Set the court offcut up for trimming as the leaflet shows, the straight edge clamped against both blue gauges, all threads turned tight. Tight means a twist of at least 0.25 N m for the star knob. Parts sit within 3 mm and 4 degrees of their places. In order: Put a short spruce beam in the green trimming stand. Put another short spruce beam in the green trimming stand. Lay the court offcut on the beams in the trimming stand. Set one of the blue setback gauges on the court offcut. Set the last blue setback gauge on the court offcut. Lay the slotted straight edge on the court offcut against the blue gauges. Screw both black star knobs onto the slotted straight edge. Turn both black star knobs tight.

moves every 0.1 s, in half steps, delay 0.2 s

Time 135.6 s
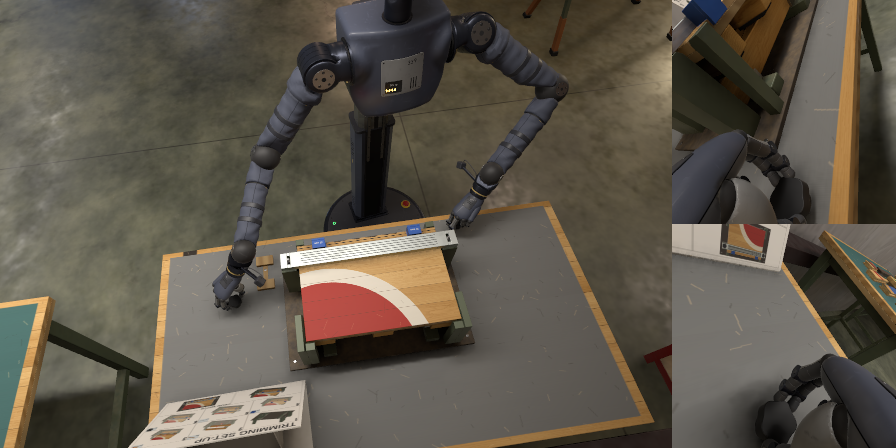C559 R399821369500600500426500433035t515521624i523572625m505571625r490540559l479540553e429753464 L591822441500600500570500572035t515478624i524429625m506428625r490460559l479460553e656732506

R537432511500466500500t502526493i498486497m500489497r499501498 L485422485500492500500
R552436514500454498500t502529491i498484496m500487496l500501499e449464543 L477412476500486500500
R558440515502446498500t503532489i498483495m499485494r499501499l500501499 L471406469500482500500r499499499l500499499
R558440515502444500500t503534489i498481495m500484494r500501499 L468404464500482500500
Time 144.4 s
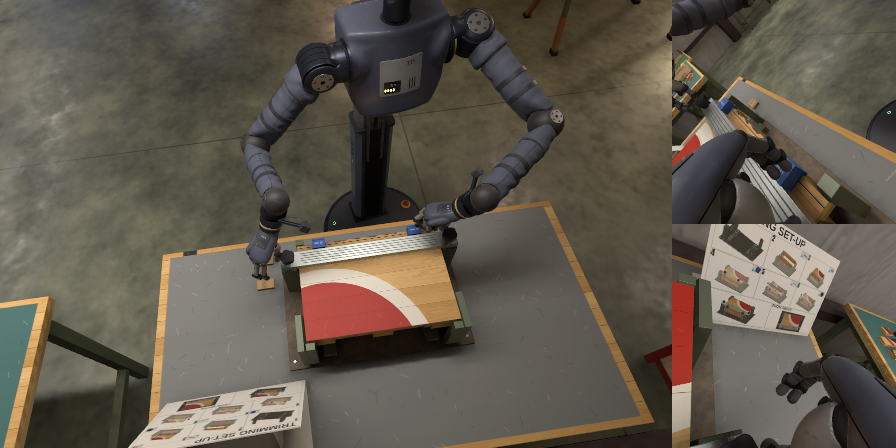C559 R439776381500600499450500414047t512521624i524582625m507582625r490540566l479539559e423751474 L562776410500600499598500478043t516476623i524418625m506418625r490459566l479461559e637723460

R547504503t502489500 L528506458t497516501
R540504508t506492501 L527504464t495514500
R526504517t508497501 L528504478t490508499
R512502518t506501501 L519502494t492501499
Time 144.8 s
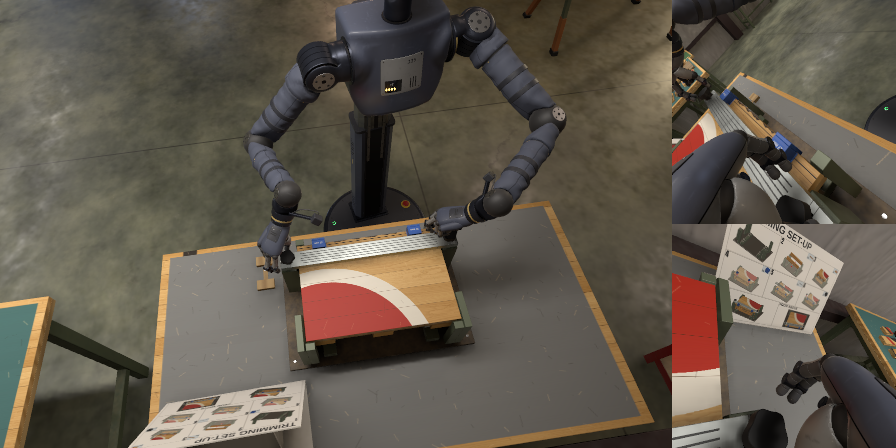C559 R447777384500600499450499413060t510507624i524582625m507582625r490540566l479539559e424752474 L569777404500600500598500479059t522492625i524418625m506418625r490459566l479461559e636722459

Rt503504500 L507500503t494496500
Rt501504500 Lt497494500
Rt500503500
hold
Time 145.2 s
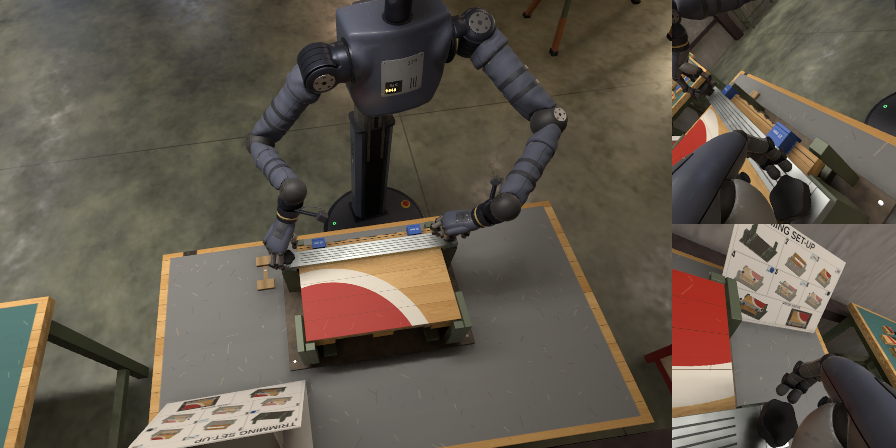C559 R449777386500600500450500413058t515509624i524582625m507582625r490540566l479539559e425753476 L571777403500600500598500479059t515492624i524418625m506418625r490459566l479461559e637722460

hold
L500500500
hold
hold
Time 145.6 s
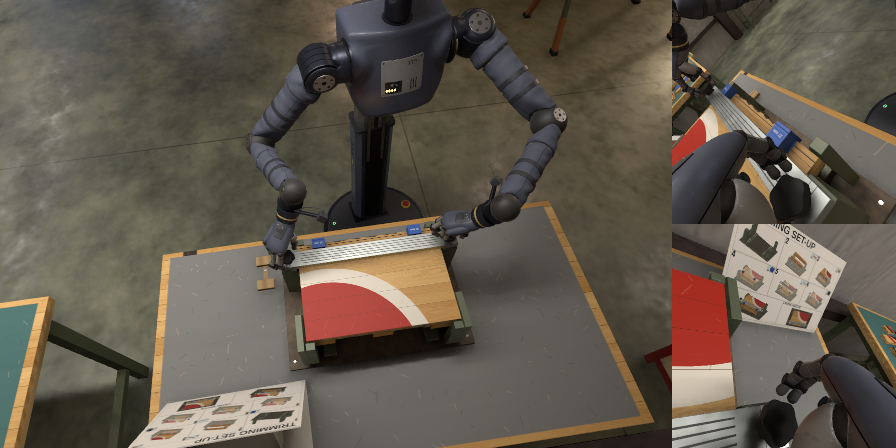C559 R449777386500600500450500413056t515511624i524582625m507582625r490540566l479539559e425753476 L571777403500600500598500479056t515489624i524418625m506418625r490459566l479461559e637722460

hold
R493502485 L484500501
R488502472500498500500 L470500502500498500500
R503500465500484500500 L469500486500484500500
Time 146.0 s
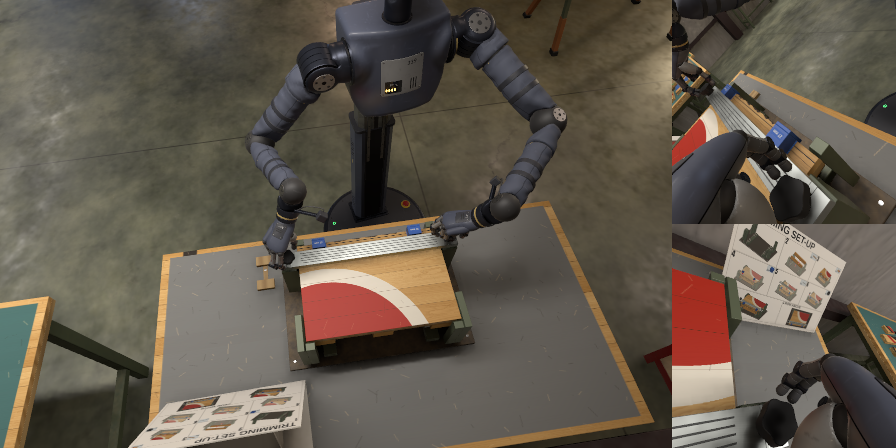C559 R448777385500600500450500413056t515511624i524582625m507582625r490540566l479539559e425753475 L570777403500600500598500479056t515489624i524418625m506418625r490459566l479461559e636722459

R519500462500470500500 L469500468500470502500e490498490
R518500456498462500500t502507500 L463500467500462502500t499493500
R505500452498462500500t501510500 L456500476500460500500t500490500
R486500462500462500500t499511500 L456500495500462500500t502488501
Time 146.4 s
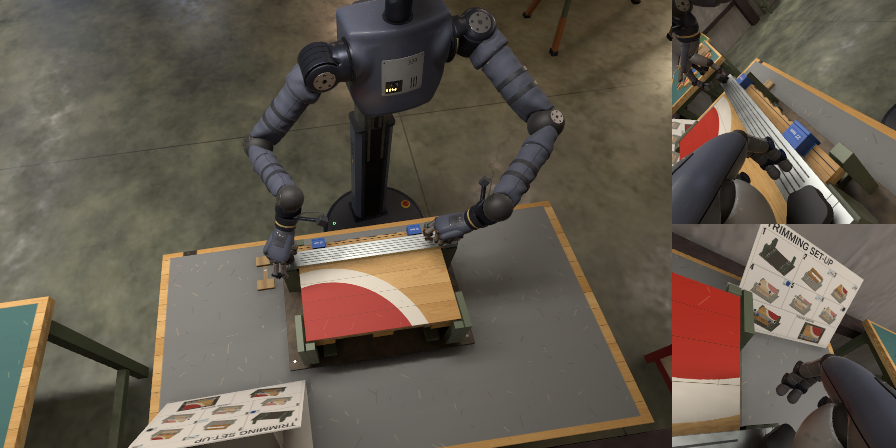C559 R452777377500600500468500405063t516504624i524582625m507582625r490540566l479539559e423750470 L564777398500600500600500498064t513497624i524418625m506418625r490459566l479461559e634722457

R475500477500460498500t496511500 L462500514500462500500t505488501
R467500497498460498500t494507500 L479500529500460500500t508490501
R470500514498460500500t493502500 L497502535500460500500t509496500
R482500530500460500500t494497500 L519502531498460500500t508501500
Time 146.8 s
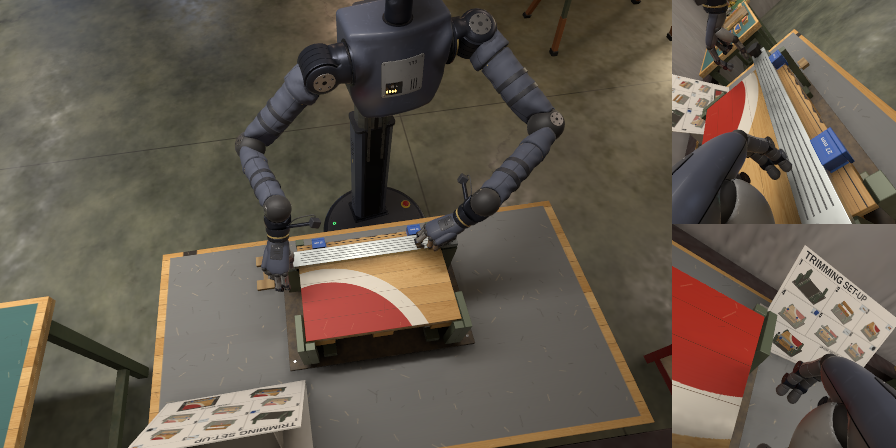C559 R448777371501600500496500400049t519519624i524582625m507582625r490540566l479539559e417744468 L557777398501600500596499526049t511482624i524418625m506418625r490459566l479461559e636722459

R496500540500460500500t495493500 L535502521498460502500t506505500
R513502544500460500500t498490500 L546502505500460502500t502507501
R529502543500460500500t501488501 L551502492500460500500t499510501
R544502534500462500500t505489501 L550502474500460500500t495512501
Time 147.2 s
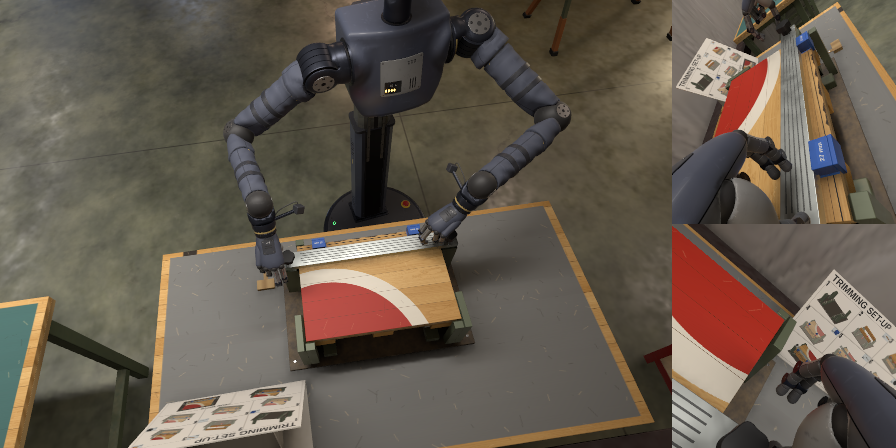C559 R446777378500600500525500403048t508519623i524582625m507582625r490540566l479539559e410738475 L562777403500600500585500553046t523479624i524418625m506418625r490459566l479461559e643723467

R556502523500462500500t509492501 L545502458500460500500t492511500
R558500503502460500500t511498501 L534502446500460498500t490507500e494498493
R554500483502460500500t510503501 L517502442498462498500t489498500
R535502471500462498500t507507501 L491502447498462500500t489491500
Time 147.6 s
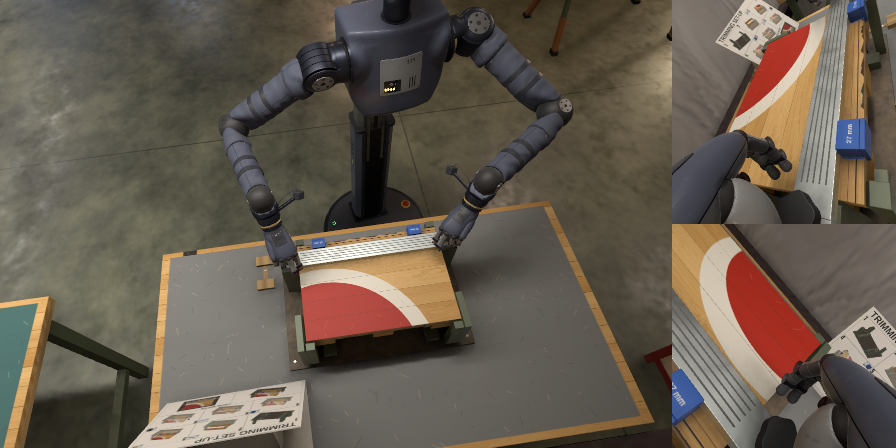C559 R455777383500600500552500415065t512502624i524582625m507582625r490540566l479539559e408734474 L570777397500600500565500576067t523500624i524418625m506418625r490459566l479461559e644723469

R516502466500462498500t503510500 L478502460500464500500t491487500
R496502470500460500500t498511500 L492498471500478500500t497487500
R481502477500460500500t495508500 L515498485t502489500
R470502492500460500500 L533500524t504495500
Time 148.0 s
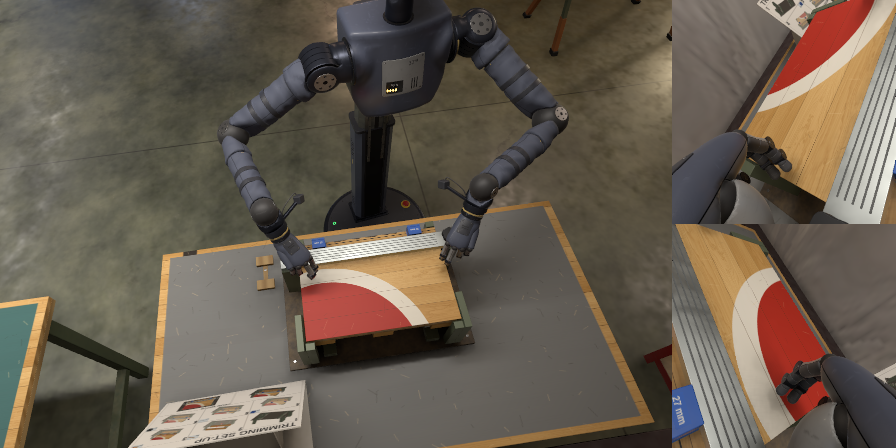C559 R461777377500600500574500433055t526513624i524582625m507582625r490540566l479539559e410732463 L570777388500600500545500589058t509491624i524418625m506418625r490459566l479461559e639725465

R464504505500460500500t491495500 L536500566t505500500
R466504525500460500500t490490500 L506500578t505503501
R468504541500462500500t493485501 L472498565
R462506536500476500500t498483501 L471498537
